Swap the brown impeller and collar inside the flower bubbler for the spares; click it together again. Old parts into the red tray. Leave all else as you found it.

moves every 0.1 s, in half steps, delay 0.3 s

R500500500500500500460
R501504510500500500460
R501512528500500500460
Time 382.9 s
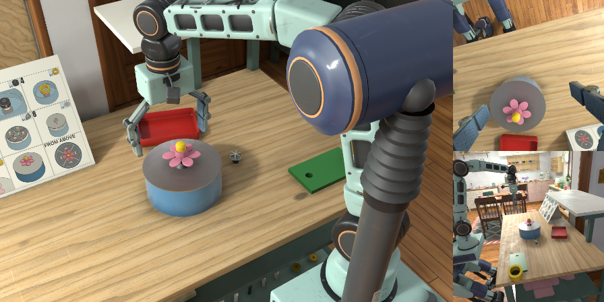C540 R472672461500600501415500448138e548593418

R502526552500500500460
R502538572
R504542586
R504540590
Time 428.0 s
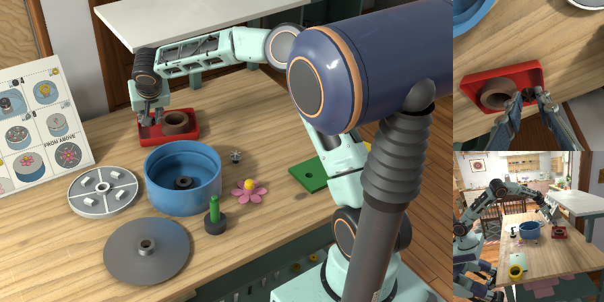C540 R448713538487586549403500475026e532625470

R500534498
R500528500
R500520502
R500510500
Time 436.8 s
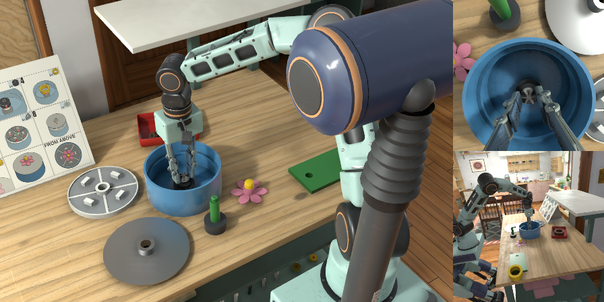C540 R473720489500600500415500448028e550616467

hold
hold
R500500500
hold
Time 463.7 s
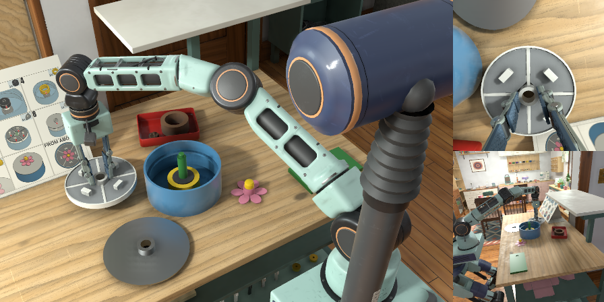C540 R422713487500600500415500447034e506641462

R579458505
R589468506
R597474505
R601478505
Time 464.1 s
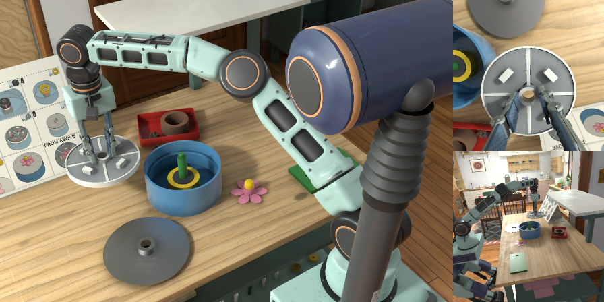C540 R430697488499600501415500447034e517629463

R601484505e592448494
R597488505498502498500e587456490
R591494504e577462483
R581500503e564468479
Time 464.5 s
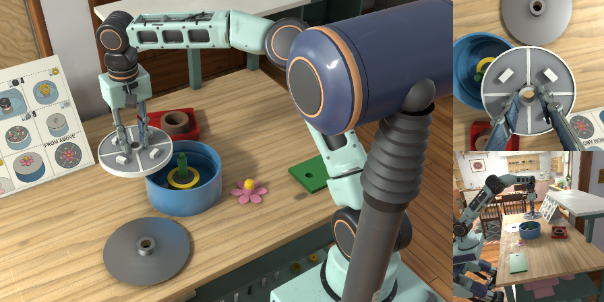C540 R452692488499600501415500447034e538615463

R555510502e543482485
R529516503
R512512501
R504502500500500500500
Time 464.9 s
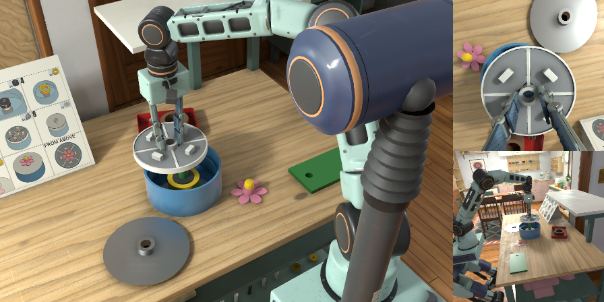C540 R471692489500600500415500448034e552608459

hold
hold
R498504502
R498510502
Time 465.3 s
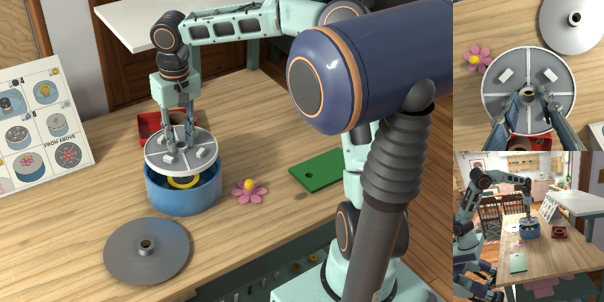C540 R473694489500600500415500448034e553608459

R500514500
R500514500
R500514500
R500512500
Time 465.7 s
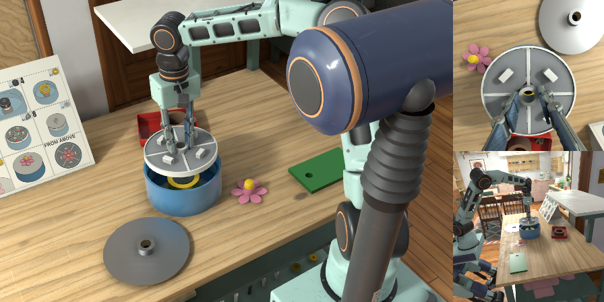C540 R473696490500600500415500448034e553609459

hold
R500500500
hold
hold
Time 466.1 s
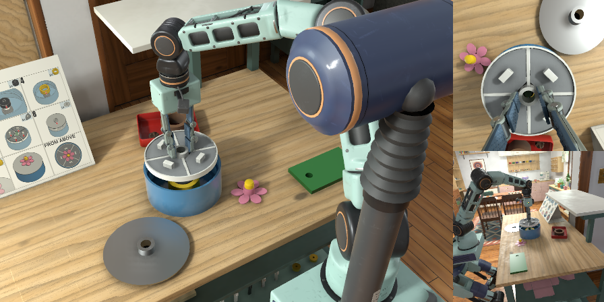C540 R473699489500600500415500448034e553609460

R500512500
R500526500
R502536498
R500534500
R500534500
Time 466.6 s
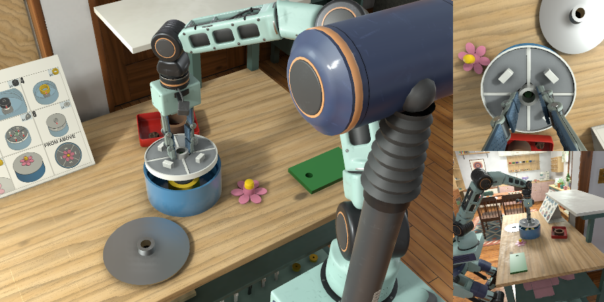C540 R473702490500600500415500448034e552610461

R500534500e500512514
R500524500
R500516500
hold
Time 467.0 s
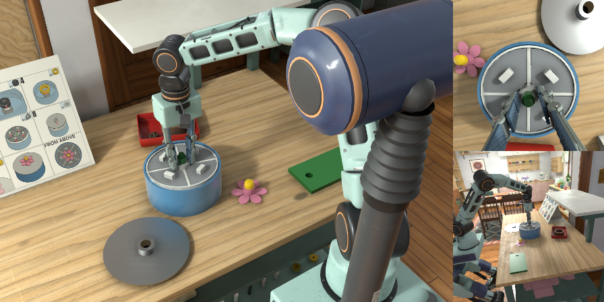C540 R473710489500600500415500448034e551612463

R500502500
R500500500
hold
R500502500500500500521
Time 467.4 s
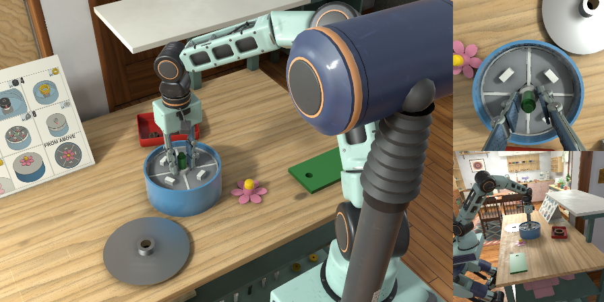C540 R473712490500600500415500448034e551613464

hold
hold
hold
hold
hold
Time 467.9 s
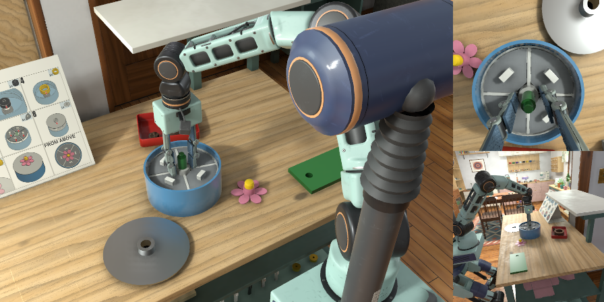C540 R473712490500600500415500448055e551613464

R500496500
R500482500
R500466500
R500446500
R500432498
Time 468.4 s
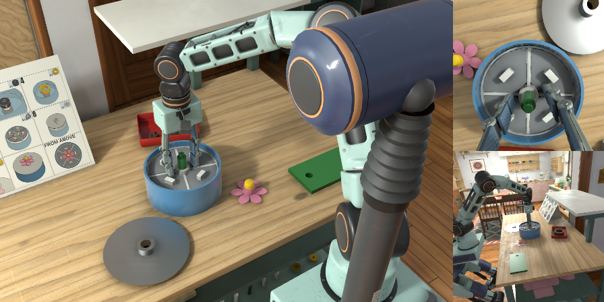C540 R473711490500600500415500448055e551612463

R497438490e506486483
R491456477
R483482454
R474500429
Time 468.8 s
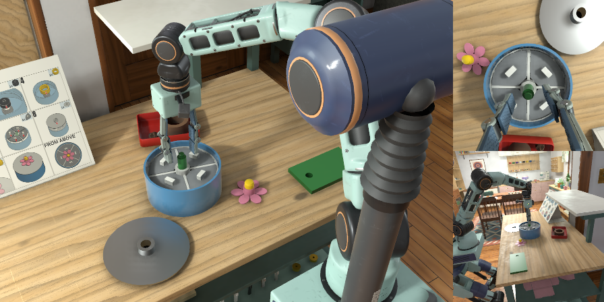C540 R472697488499600500415500448055e553609459

R468514413
R467520407
R467524407e472496485
R467526409e469502489
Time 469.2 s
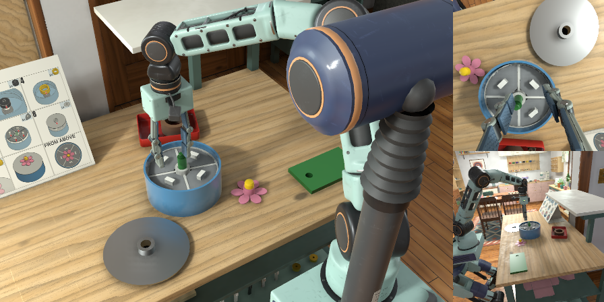C540 R467696474500600500415500448055e550606454

R467532409e465504490
R468536411e461506490
R471540423
R477544436
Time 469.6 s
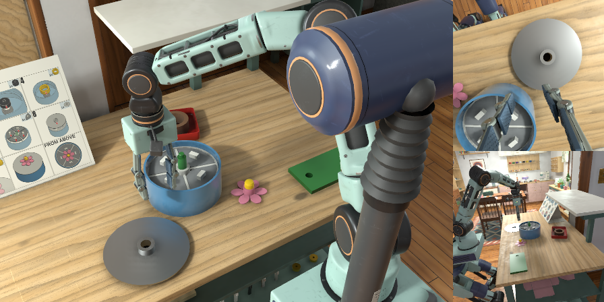C540 R460703454500600500415500448055e543606451

R485540459
R494532483500500500500
R499518494
hold
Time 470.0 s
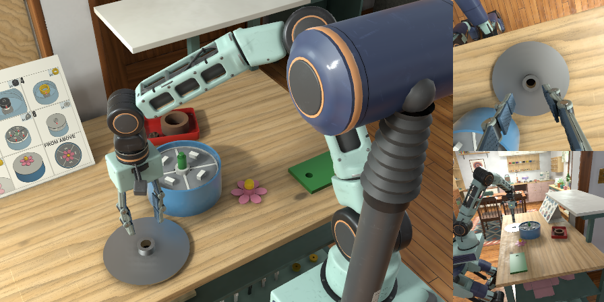C540 R454712440500600500415500448055e534608449

hold
hold
R500516502
R498532502
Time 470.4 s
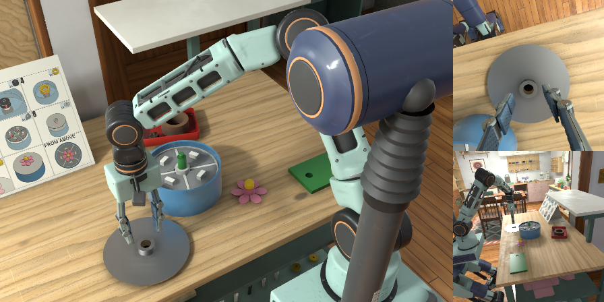C540 R454714439500600500415500448055e533608450

R498540500
R500542500e486516516
R502536500
R500524500
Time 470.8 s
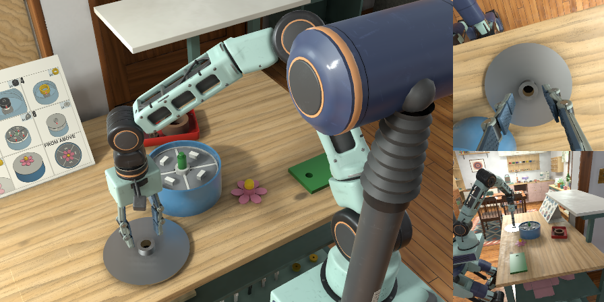C540 R454721439500600500415500448055e531610451

R500512500
hold
hold
hold
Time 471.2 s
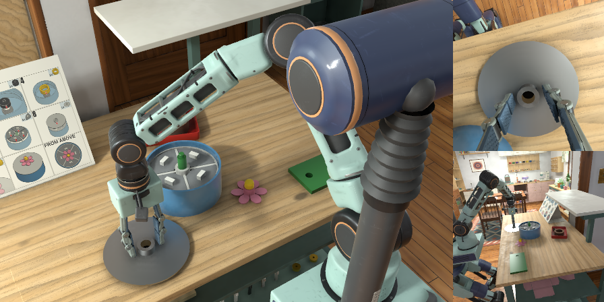C540 R454726439500600500415500448055e529613453

R500500500500500500460
R500500500500500500460
R500500500500500500460
R500500500500500500460
R500500500500500500461
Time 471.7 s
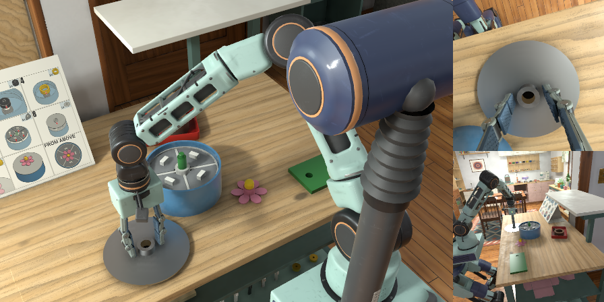C540 R454726440500600500415500448043e529613453

hold
R500492500
R500478500
R500456500
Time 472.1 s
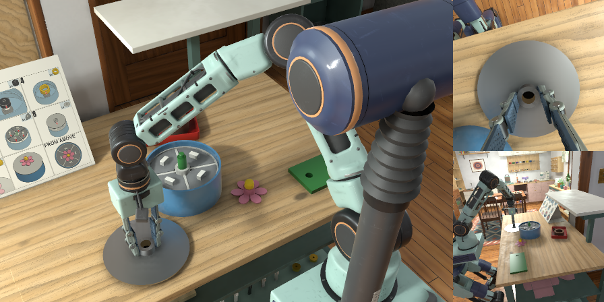C540 R454726440500600500415500448038e529613453

R500434500
R498416500e528476483
R500410502e528478483
R506420517e531480486
